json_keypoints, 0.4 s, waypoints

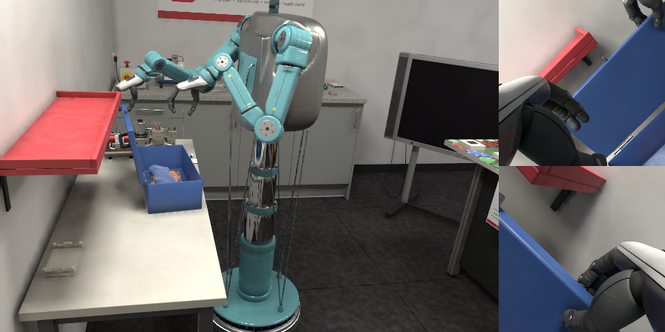R 566 -138 308, 13 0 -99, 99 7 12, 20, tips 15 30 124, 21 65 125, 4 66 125. L 381 116 362, 21 -2 -98, -97 9 -21, 44, tips 15 -18 124, 21 -76 125, 4 -76 125. Base. Camera 650 1617 768, -31 -87 -37, -95 31 6
{"right": {"points": [550.8, -137.8, 427.2, 545.9, -138.9, 305.7, 585.7, -136.3, 310.7], "thumb": [14.9, 30.1, 123.7], "index": [20.6, 65.0, 125.0], "middle": [4.0, 65.6, 124.6]}, "left": {"points": [355.5, 118.3, 479.0, 349.7, 119.2, 355.0, 411.5, 113.2, 368.3], "thumb": [15.2, -17.6, 124.1], "index": [21.0, -76.2, 125.3], "middle": [4.0, -76.0, 125.1]}, "base": [0.0, 0.0, 0.000]}

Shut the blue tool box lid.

{"right": {"points": [547.6, -139.1, 428.5, 541.2, -139.3, 306.8, 584.0, -136.1, 312.2], "thumb": [14.9, 26.8, 124.6], "index": [20.6, 65.4, 125.7], "middle": [4.0, 65.6, 125.0]}, "left": {"points": [355.3, 118.0, 480.1, 349.2, 118.9, 356.1, 411.5, 113.5, 369.5], "thumb": [15.4, -17.2, 124.0], "index": [20.9, -76.4, 125.3], "middle": [4.0, -75.5, 124.8]}, "base": [0.0, -0.1, 0.000]}
